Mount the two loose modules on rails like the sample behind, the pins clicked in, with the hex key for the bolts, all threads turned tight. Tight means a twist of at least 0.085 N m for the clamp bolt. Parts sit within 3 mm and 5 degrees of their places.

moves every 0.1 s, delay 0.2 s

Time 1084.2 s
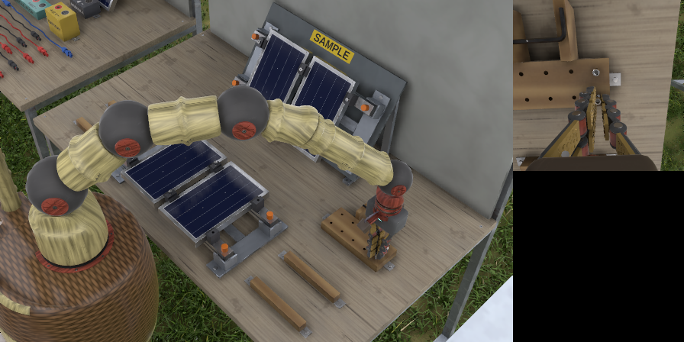C548 R576857508500600500567500426007e488730498

hold
hold
hold
hold
R498497500
hold
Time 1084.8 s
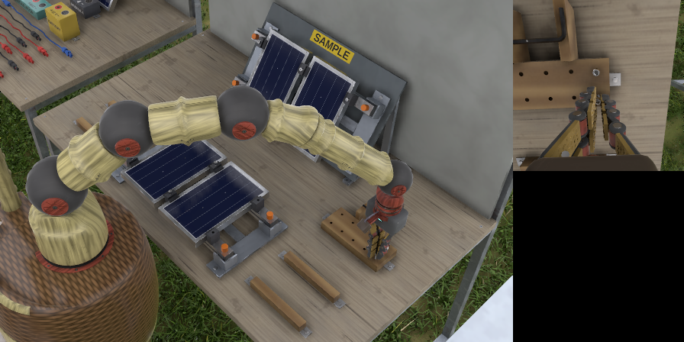C548 R576857508500600500567500426006e488730498

hold
hold
R499484500
R499468500
R498449500
R492442502500499500500
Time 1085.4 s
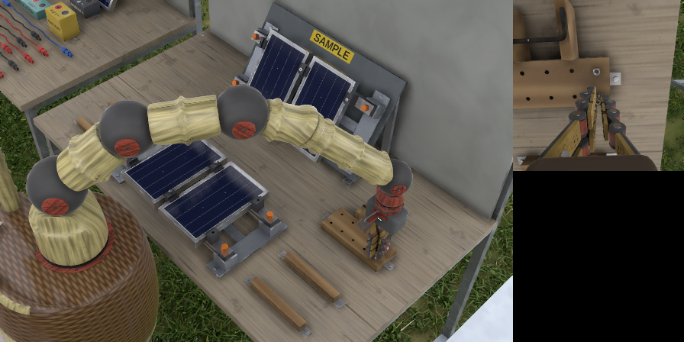C548 R576855508500600500567500426006e487729498

R480444509500498500500
R463457518500497501500
R449475524499495501500
R442489527499494501500
R439497529500495501500
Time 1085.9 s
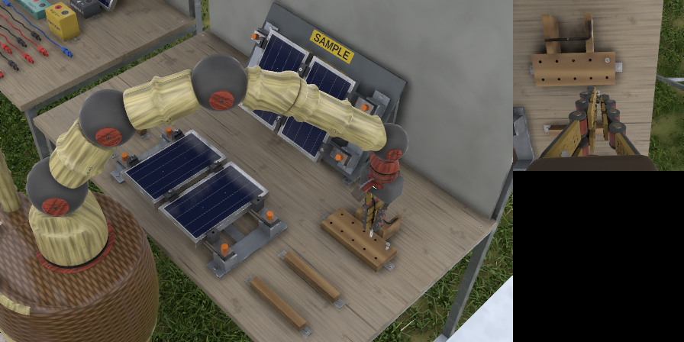C548 R568829512501600501569500427006e475709499

R440497528501495501500
R439497527501494502500
R439497528500494502500
R439498529500495501500
R439498529500495501500
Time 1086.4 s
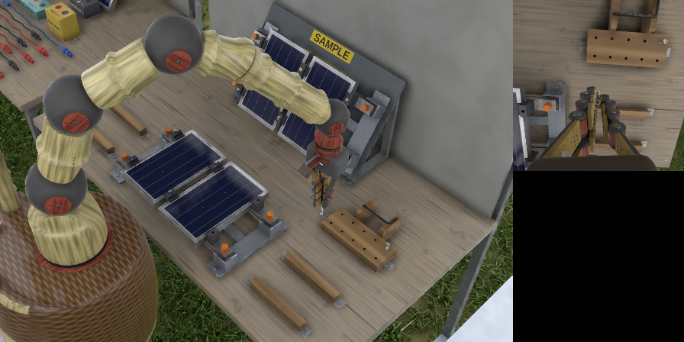C548 R536826527501600500576499435006e455693505

R440497527500495501500
R445498525501495501500
R460507518501496501500
R478514510
R492511504
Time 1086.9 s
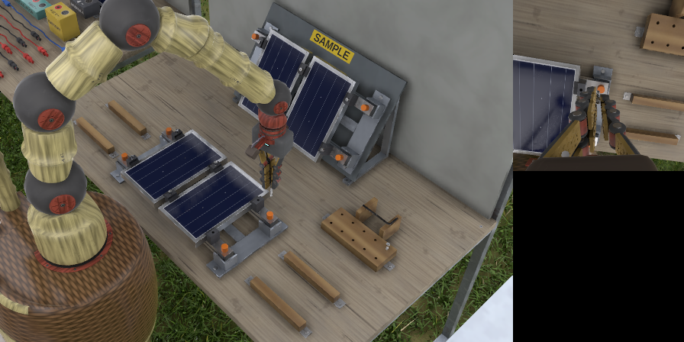C548 R505825542501600500582499443006e436683509

hold
hold
R498498498
hold
R499503499501499501500
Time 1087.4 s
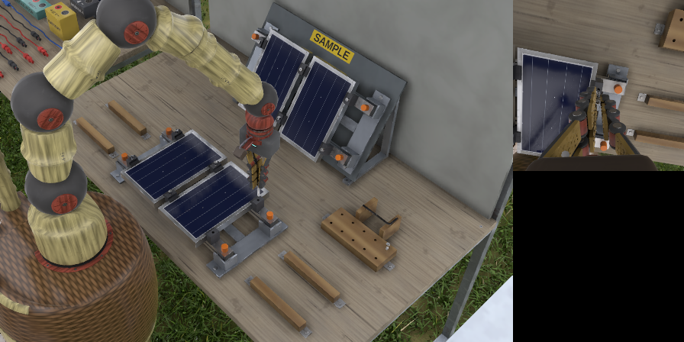C548 R499830545500600500583500444006e436684511

R500506498502499502500
R500507498
R499506499
R498506499
R498505499
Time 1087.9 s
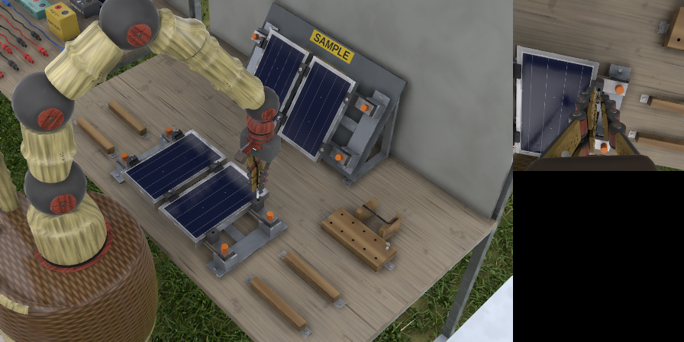C548 R499832544498600502583503445006e438685511

hold
hold
hold
hold
hold
R500499499
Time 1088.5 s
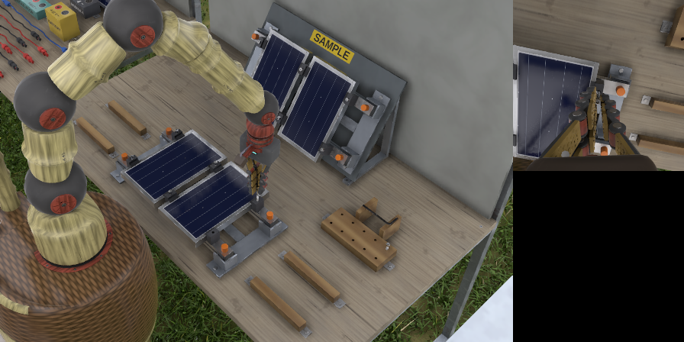C548 R499834544498600502583503445006e439686512

hold
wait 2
R499505499
R499511499
R500514500
R500512500
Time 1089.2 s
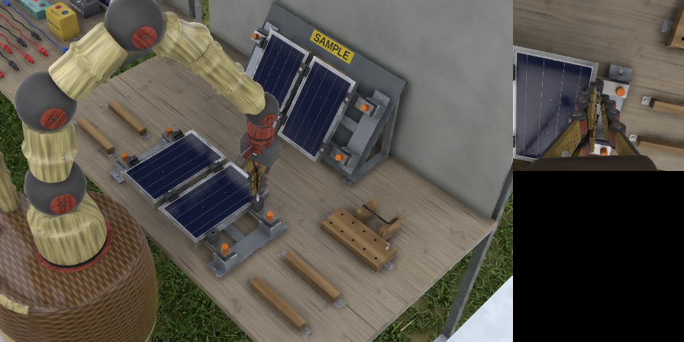C548 R499836544498600502583503445006e440687512

R499509500
R499505500
R499504499
R499504499
hold
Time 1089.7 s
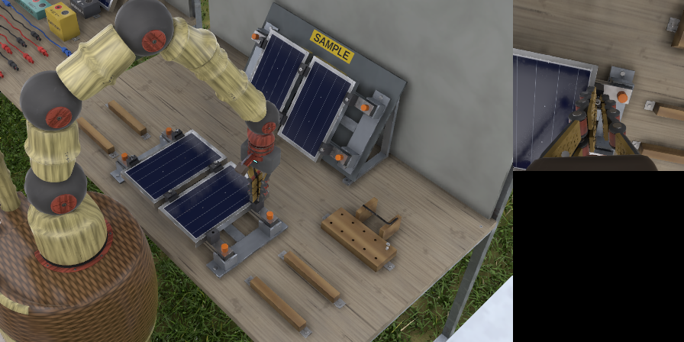C548 R500842544498600502583503445006e443690514

R499500499
hold
hold
R499499499500500500516
hold
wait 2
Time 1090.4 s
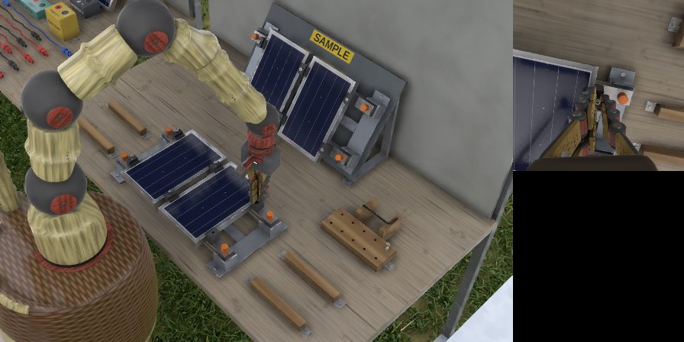C548 R500844544498600502583502445006e444691514

hold
R499498499
hold
hold
R501491499
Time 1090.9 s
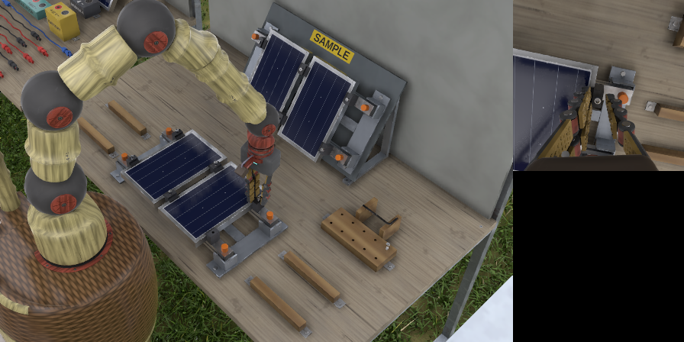C548 R499844544498600502583503445022e444691514

R503479498
R516474494500502500500
R536480487500504500500
R553490482500505500500
R559497479499505500500
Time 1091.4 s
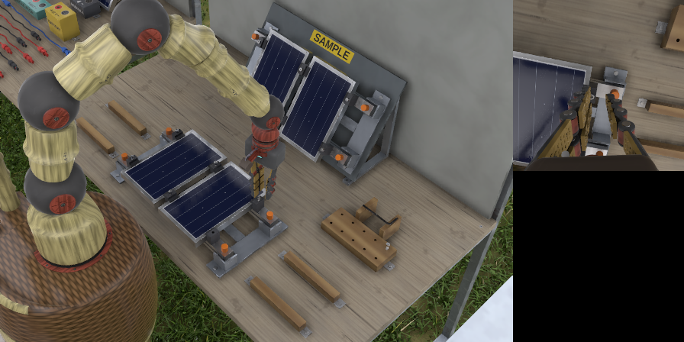C548 R504836542499600502582502443022e442688512

R560500478499505500500
R559499478500505499500
R558499479500505498500
R558499479499505498500
R558499480499505498500
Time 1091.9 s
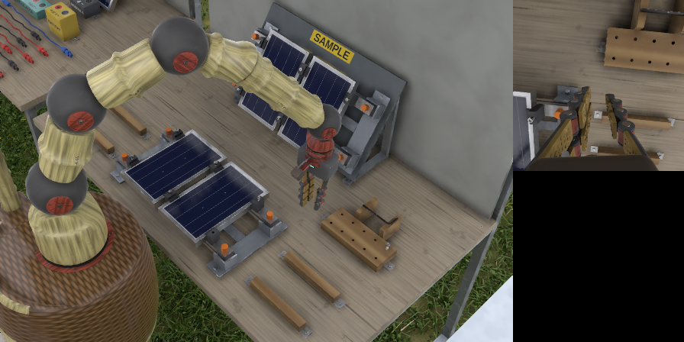C548 R537835531498600502577503436022e459697508

R559499480499505498500
R559500480499505498500
R557502481499505498500
R548510483499504498500
R536522487500503498500
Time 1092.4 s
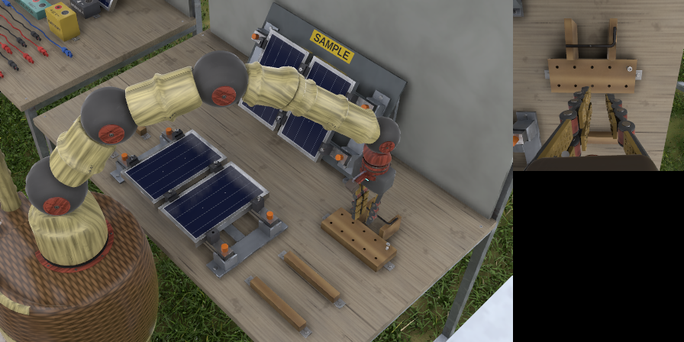C548 R570836520499600501570501429022e478713504

R521529492500502499500
R508527498
R501518501
R498507501
hold
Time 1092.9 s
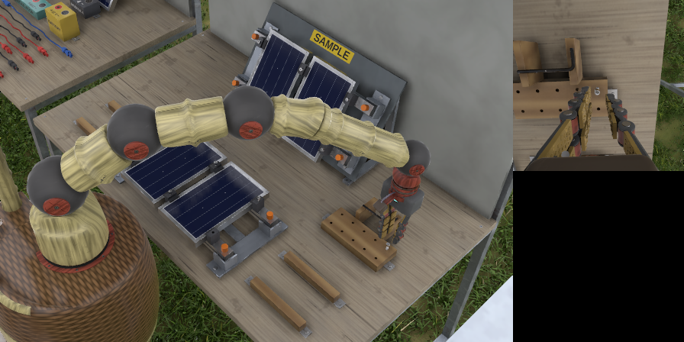C548 R584847515498600500567501426022e490733501

hold
hold
hold
hold
R498498501
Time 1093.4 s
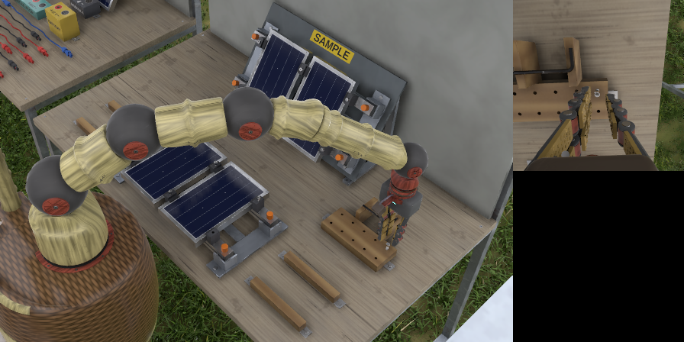C548 R584849515500600500567500426022e490734502

hold
hold
hold
R498507501
R498515501
R498516500
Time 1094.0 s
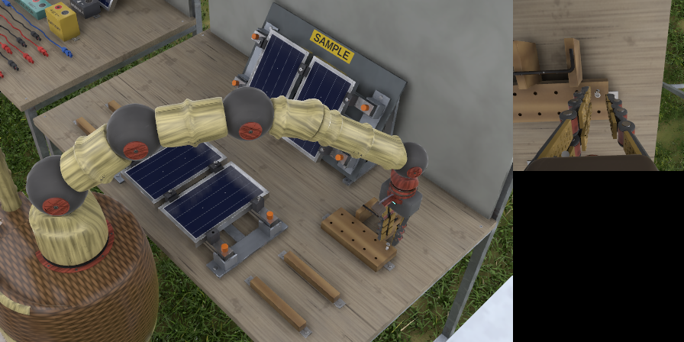C548 R584850515500600500567500426022e490734502

R499510500
hold
hold
R498497500
R498498500500500499478
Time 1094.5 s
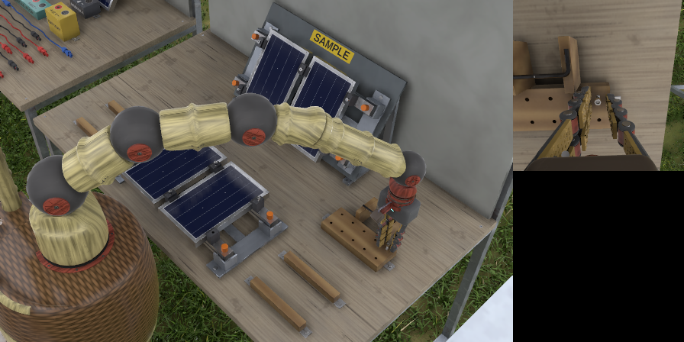C548 R584857515499600500567501426022e492738502

hold
hold
hold
hold
hold
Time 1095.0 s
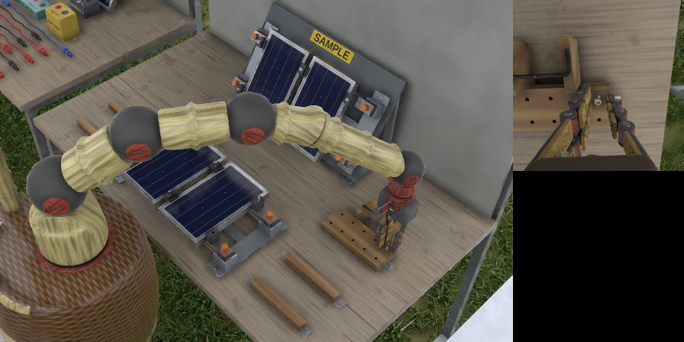C548 R584856515500600500567500426022e491737502

hold
hold
hold
hold
hold
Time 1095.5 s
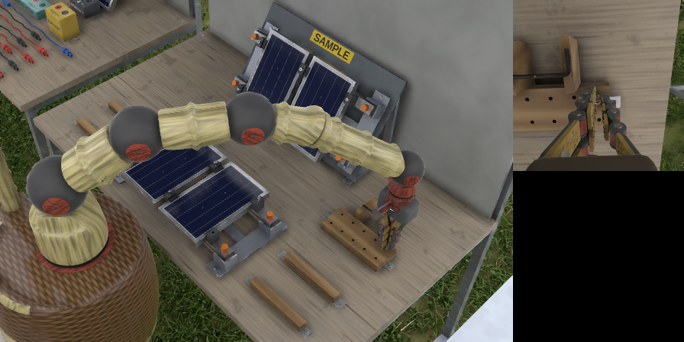C548 R584856515500600500567500426007e491737502

hold
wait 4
R498483500
R498467500
R498448500
R492442500
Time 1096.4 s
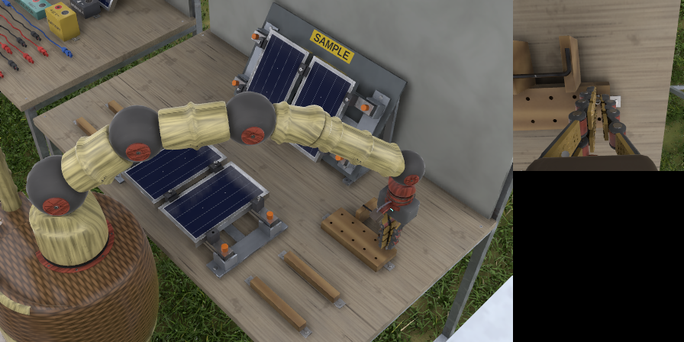C548 R584855515500600500567500426006e491736502

R477445500
R457458501500499501500
R442476501500498501500
R435490501500498501500
R432498501500498502500
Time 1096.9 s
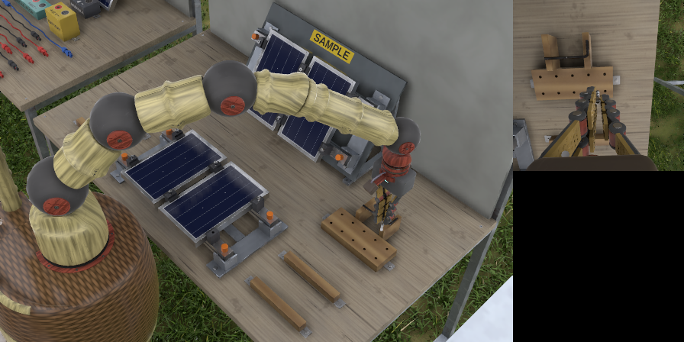C548 R578831515501600500567500426006e479714501

R433498501499498502500
R433498501499498501500
R432497502500498501500
R432497501500498501500
R432497501500498501500
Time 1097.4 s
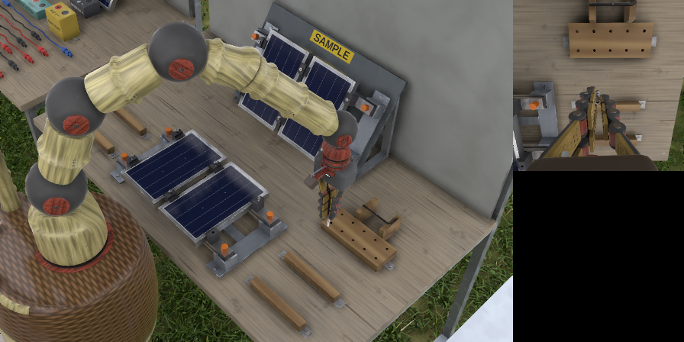C548 R540826516501600500570499429006e457693500

R433498501500498502500
R433498501500498502500
R433498502500498501500
R433497502500498501500
R433497501500498501500
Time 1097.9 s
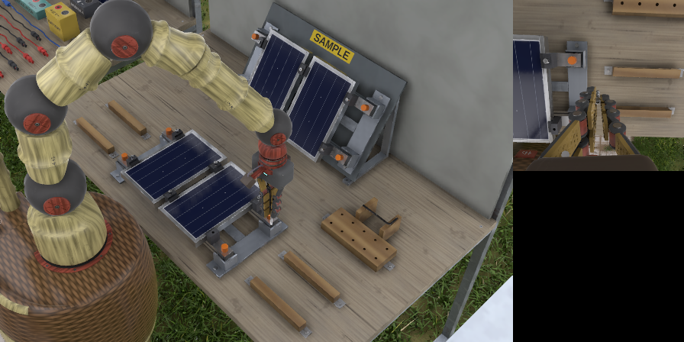C548 R504826517501600500573499432006e434681498

R438499500500498501500
R456507500
R476514500
R491511500
hold
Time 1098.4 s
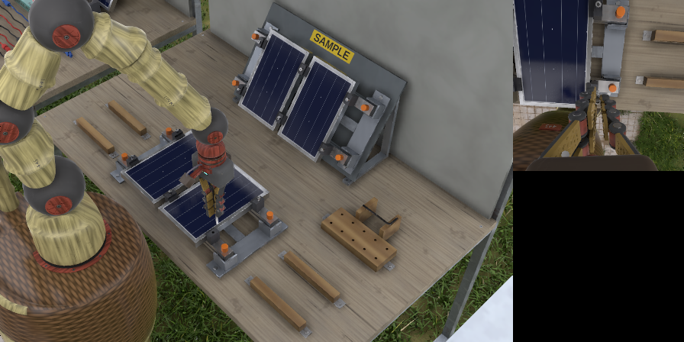C548 R471826517502600500575498434006e412674495

hold
hold
hold
hold
R501500499
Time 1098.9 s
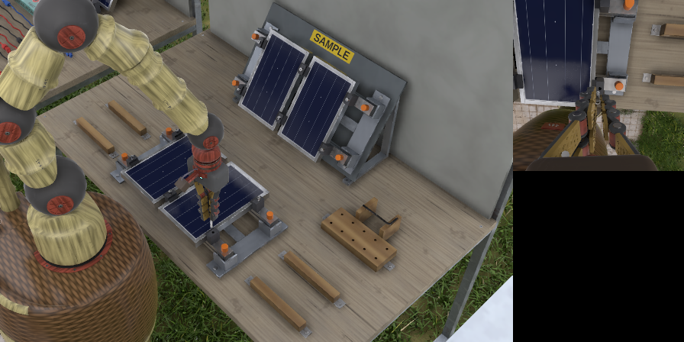C548 R469829517500600500575500434006e413675496

hold
R500500499
hold
hold
hold
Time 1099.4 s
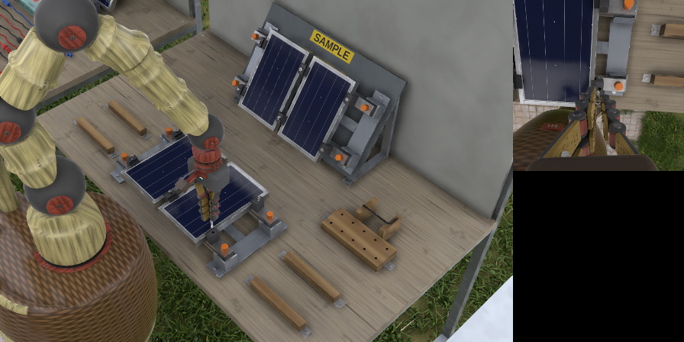C548 R470830517500600500575500434006e414675496

R500500499
R501503498501500500500
R501504497
R500504497501500501500
R500504498
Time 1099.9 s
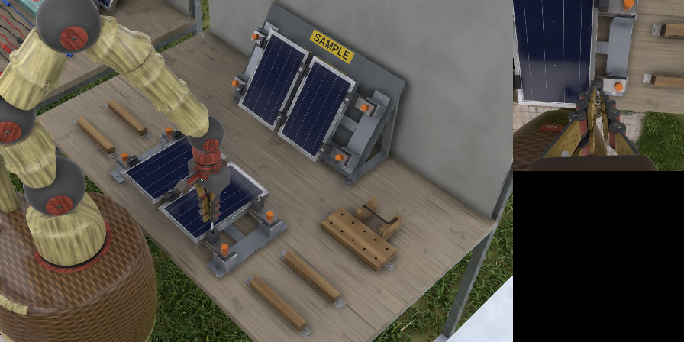C548 R470831517500600500575500434006e415676496

R500505499
R499505499
R498504499
R499502499
R499500499
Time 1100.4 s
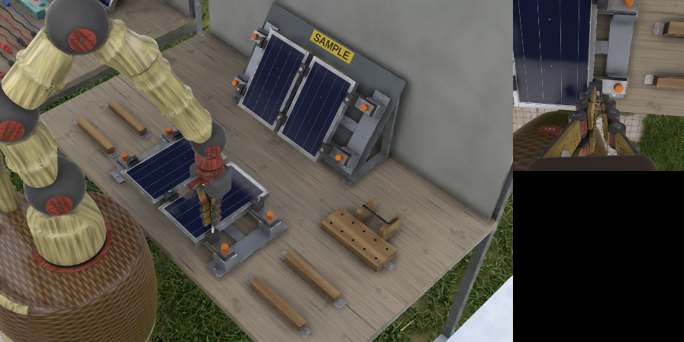C548 R470834517499600501575501434006e418677497

hold
hold
R499505500
R499511500
R499514501
R499512501500500499500
